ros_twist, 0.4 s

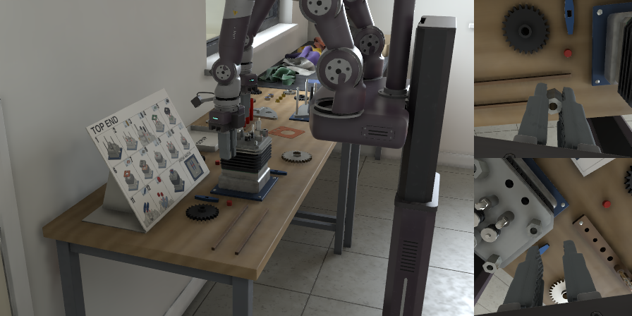R 385 -18 209, 0 -1 -100, 87 -50 0, 25. L 336 221 169, -1 -1 -100, -27 -96 1, 16. Base. Camera -159 1514 694, 32 -88 -36, -94 -34 0

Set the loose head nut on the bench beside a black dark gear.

right_twist: {linear: {x: -0.008, y: 0.063, z: -0.003}, angular: {x: 0.00, y: 0.00, z: 0.00}}
right_gripper: {position: 0.025}
left_twist: {linear: {x: 0.049, y: 0.173, z: -0.155}, angular: {x: 0.00, y: 0.01, z: 0.60}}
left_gripper: {position: 0.000}
cmd_vel: {linear: {x: 0.000, y: 0.000}, angular: {z: 0.000}}
